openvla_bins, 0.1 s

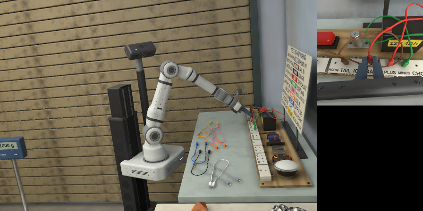R 575 54 2066, 84 54 8, -7 26 -96, 11. Base. Camera 1534, -12 -96 -25

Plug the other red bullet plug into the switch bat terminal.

129 129 128 128 128 128 0 128 128 128
